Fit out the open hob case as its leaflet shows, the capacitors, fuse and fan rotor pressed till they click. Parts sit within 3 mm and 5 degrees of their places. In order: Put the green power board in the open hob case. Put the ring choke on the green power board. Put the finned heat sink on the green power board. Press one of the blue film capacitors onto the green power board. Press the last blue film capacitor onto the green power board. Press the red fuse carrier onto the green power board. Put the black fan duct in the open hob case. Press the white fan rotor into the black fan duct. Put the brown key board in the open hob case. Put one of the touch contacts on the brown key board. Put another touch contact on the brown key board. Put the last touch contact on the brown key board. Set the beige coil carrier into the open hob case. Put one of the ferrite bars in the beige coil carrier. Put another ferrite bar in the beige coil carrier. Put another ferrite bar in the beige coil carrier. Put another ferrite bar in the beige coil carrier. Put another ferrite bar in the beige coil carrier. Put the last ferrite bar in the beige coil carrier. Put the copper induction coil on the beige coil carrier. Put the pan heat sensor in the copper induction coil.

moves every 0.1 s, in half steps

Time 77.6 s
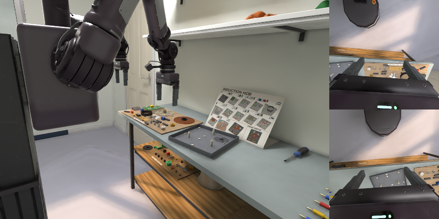C515 R507547454500600500443500582110e490439383 L440538527500600500443500582110e370453501

R500498496 L498498497
R498500497
R496500498501500502500
R495502499502500503500 L501498497
R490504499504502507500
R486504499503502510500e532514490
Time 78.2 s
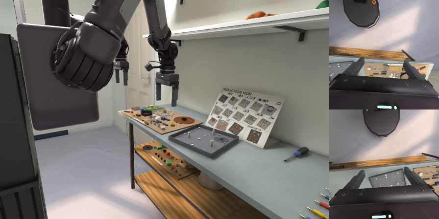C515 R505547454497600501444498583110e491440382 L440538527500600500443500582110e371453501

R483504499504502511500e539518488
R481506500507504515500e542520484
R479504501508506516500e547524481
R478504499509506518500e552528478
R477504500510508520500e556534473
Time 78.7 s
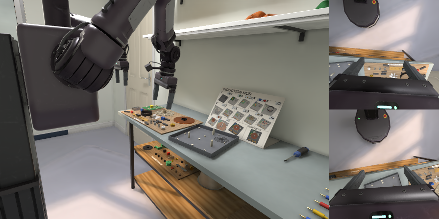C515 R501549455485599507448487584110e504446377 L440538527500600500443500582110e370453501

R478502499511510522500e558542468
R483500499512512523500e559548462
R488498496513514525500e559554458
R493496492513516525500e557560452
R501496490512518523500e552568447
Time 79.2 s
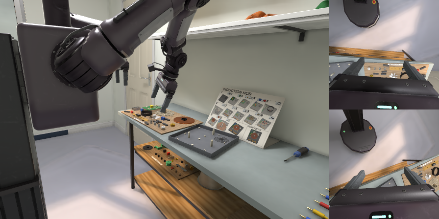C515 R496549455464591521464466587110e519459364 L440538527500600500443500582110e370453501

R509496488510520524500e548572443
R516498484510522524500e541574436
R525500476510526524500e532578429
R534504468509528523500e522580424
R542508461508532521500e510580419
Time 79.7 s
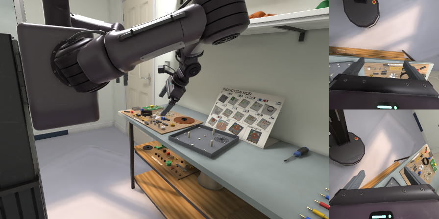C515 R502549450452578539494452588110e529480345 L440538527500600500443500582110e370453501

R548514452504534519500e499576417
R554520442503534517500e485568418
R557526433499536514500e478566413
R560530422496538512500e467560415
R560536410493540511500e454544416
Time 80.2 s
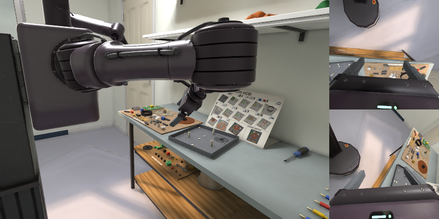C515 R517556433457571556531453583110e524499321 L441538527500600500443500582110e370453501

R556540399489540509500e446534418
R550542388487538506500
R544542380484538505500
R537540372481538504500
R530536368478536502500e426490444 Le505496501
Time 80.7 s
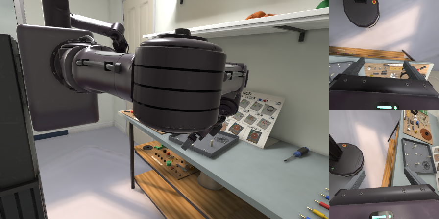C515 R531567402475576560563466570110e505504299 L441538527500600500443500582110e370453501

R522530363475534501500e427474453
R515528355469534500500e426464458
R508518358469530500500e430464465
R498510366469526500500e436460475
R495500372470524497500e439456483
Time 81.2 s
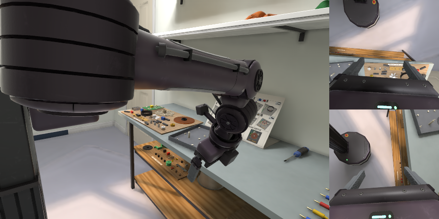C515 R535573364490590543582482555110e484495288 L441538527500600500443500582110e371453501

R491494380470522497500e442454488
R486488387471520499500e448454494
R484484395471518499500e456454501
R484480407473516498500e461456505
R484478419476512498500e467458508
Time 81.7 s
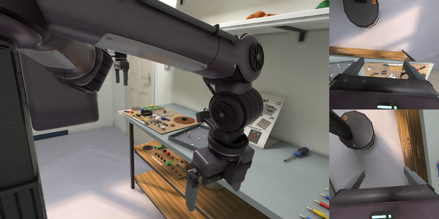C515 R532570334498598519591493542110e469482287 L441538527500600500443500582110e371453501

R483478429478510499500e473464509
R484478439481508500500e477468509
R487480452483508499500e485472509
R489482462487506498500
R491486473490504499500
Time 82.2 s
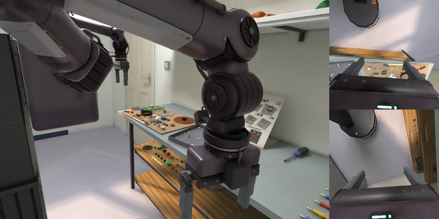C515 R528564318500600502594499535110e463474289 L441538527500600500443500582110e371453501

R493492485
R496496493
R498498497
hold
hold
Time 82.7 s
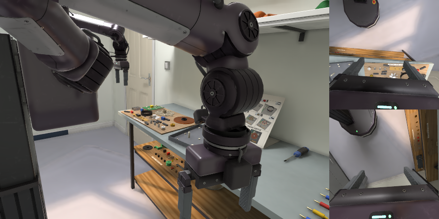C515 R528563316500600500594500535110e462473290 L441538527500600500443500582110e371453501

hold
hold
hold
R496498500
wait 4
L493498504
L491496512500500496500
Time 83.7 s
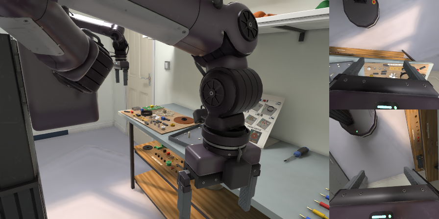C515 R528563316500600500594500535110e462473290 L440538527500600500443500582110e371453501

L486496520500498493500
L480498526500498493500
L476498531499500491500
L473498537498500489500
L469500542497500488500
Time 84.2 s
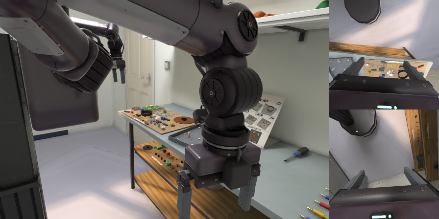C515 R528563316500600500594500535110e462473290 L435537536509600499443506582110e363457501

L466506544499500487500
L463512543498500485500
L460520543498502485500e461546505
L461528540498506485500e463552508
L464536538495508484500e467556511
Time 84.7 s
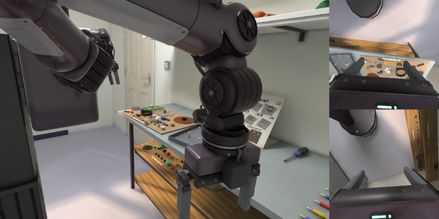C515 R528563316500600500594500535110e462473290 L425543548524597495447517583110e352469502

L467546534495510484500e469560511
L473556528496512486500e476566514
L482562520496516486500e484568516
L492568514496520486500e492566519
L501572509499524487500e504568523
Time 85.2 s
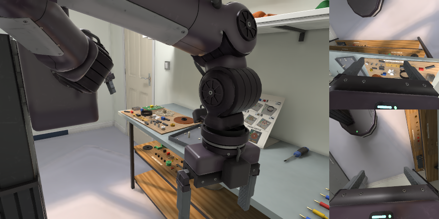C515 R527563317500600500594500535110e462473290 L420558554535593487461527588110e347486506

L509576504500528488500e510566524
L520576498501532490500e521560527
L527572495503534493500e532552530
L534566494506538494500e540546532
L535560493507540496500e544542527
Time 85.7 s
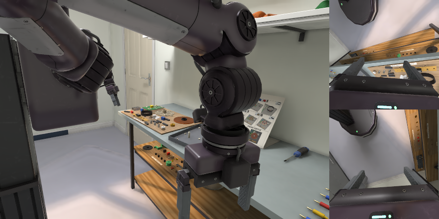C515 R528563317500600500594500535110e462473290 L427580554537590476497527596110e354502514

L536552494511542498500e548536529
L537544499512542500500e553528526
L534532505514544501500e556514527
L531520512516544504500e558496526
L526512520518542506500e559484520
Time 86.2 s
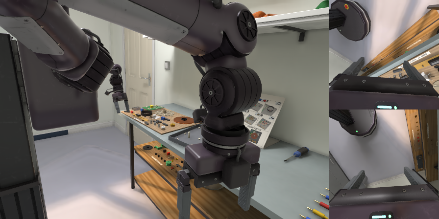C515 R528563317500600500594500535110e462473290 L437590556525593474536516592110e368507521

L521502527520542506500e556480520
L514496531520538506500e549478515
L509488534519534508500e547476512
L507480538520532509500e546474507
L503476540520530509500e541474506
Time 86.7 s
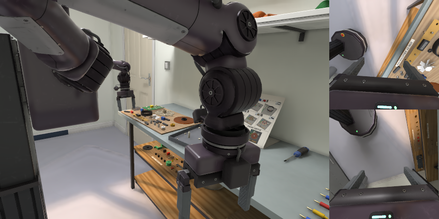C515 R528563317500600500594500535110e461473290 L440587566511598485565504576110e382501525

L498472539518526510500e533474504
L497470537517522509500e532476502
L496472533514518508500e526478501
L495474526511514507500e523478500
L495476522510510505500
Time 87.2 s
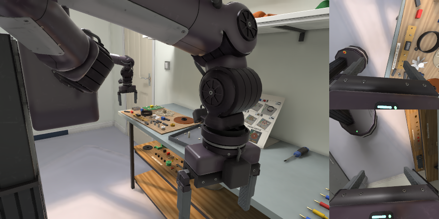C515 R528563316500600500594500535110e461473290 L440580575502600497577500563110e389494525

L496482516508508505500
L496490509
hold
L499498498
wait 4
L498498497
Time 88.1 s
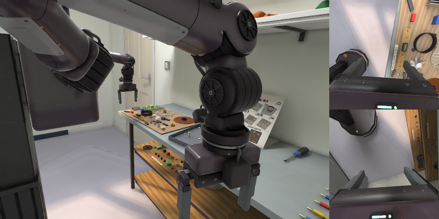C515 R528563316500600500594500535110e461473290 L440578577500600500579500561110e390493525

hold
hold
hold
E493503
E483507
E478509
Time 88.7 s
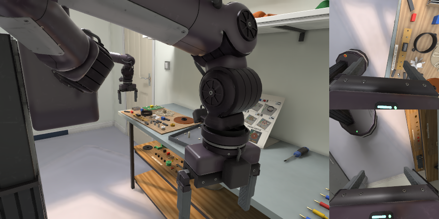C515 R528563316500600500594500535110e461473290 L439578577500600500579500561110e390493525

hold
hold
hold
hold
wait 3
B501501500
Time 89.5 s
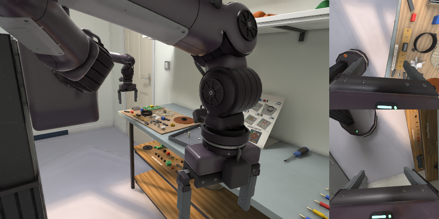C515 R528563316500600500594500535110e461473290 L439578577500600500579500561110e390493525

B506504500
L497498500 B514508500
B523513500
B530518500
L502504506500502500500 B537523500
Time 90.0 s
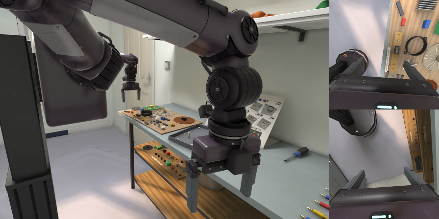C515 R532563325500600500594499535110e466473299 L444578586500600500579500561110e394493535

B543526500
L497500502500500500500 B547528500
L497500500 B551530500
B553532500
B554533500
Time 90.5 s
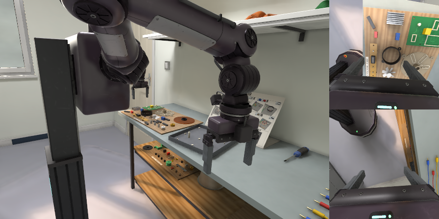C515 R545563354500600500594500535110e479473327 L456578614500600500579500561110e407493563

B554533500
B553532500
B550529500
B546527500
B541525500
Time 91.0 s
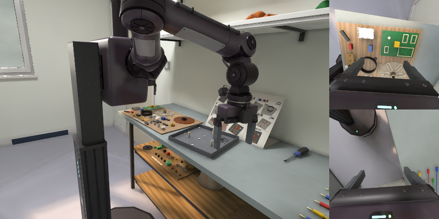C515 R558563385500600500594500535110e492473357 L470579645500600500579500561110e420493593

B535521500
L496496495 B528516500
R496500495500500500500 B520512500
B512508500
hold
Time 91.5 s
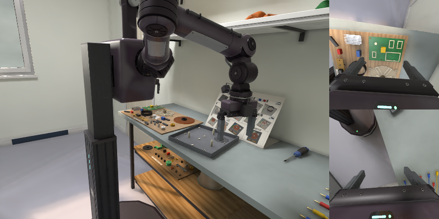C515 R565563400500600500594500535110e498473372 L477578660500600500579500561110e426493608

hold
R499500496
hold
hold
hold
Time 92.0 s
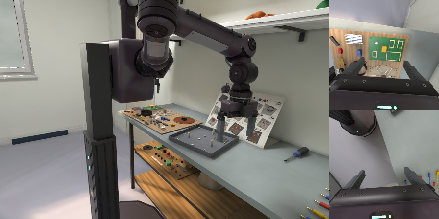C515 R565563399500600500594500535110e499473372 L477578659500600500579500561110e427493608

hold
hold
hold
hold
L499514498500500500460
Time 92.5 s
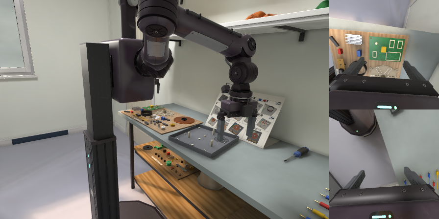C515 R565563399500600500594500535110e499473372 L477578659500600500579500561110e427493608

L497532500500500500460
L496554501500500500460
L494566502500500500460
L494566499500500500460
L497554500502498499460
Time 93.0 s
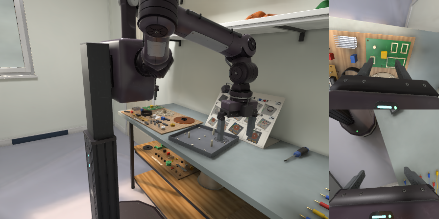C515 R565563399500600500594500535110e499473372 L476593660499600500579501561061e429499608

L497538500
L496524498
L496512498
hold
hold
hold
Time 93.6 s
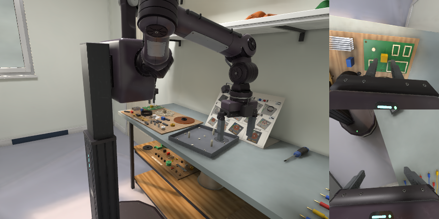C515 R565563399500600500594500535110e499473372 L475599660500600500579500562036e429501608

L499516498
L499534498
L499538498
L500530500
L499516498
